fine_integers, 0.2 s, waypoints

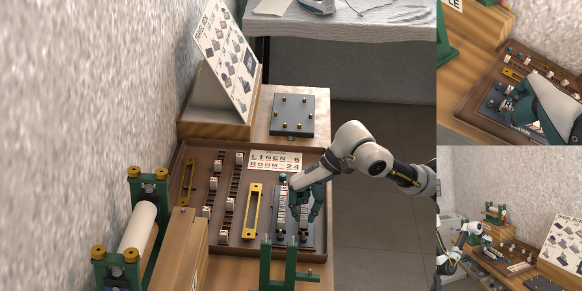R 437 -281 921, 10 19 -98, 86 -52 -1, 6, tips 16 31 124, 16 59 125, 7 45 63, -10 43 56, -22 42 51. Base. Camera 1086 721 1874, -33 -77 -54, -92 40 -1
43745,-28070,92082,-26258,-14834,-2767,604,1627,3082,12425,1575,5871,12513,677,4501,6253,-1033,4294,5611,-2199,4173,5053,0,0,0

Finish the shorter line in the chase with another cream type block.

43801,-28044,91719,-26098,-15358,-2789,0,1631,4381,12026,1772,4693,12093,669,4512,6312,-1067,4242,5578,-2162,4171,5046,0,-37,0
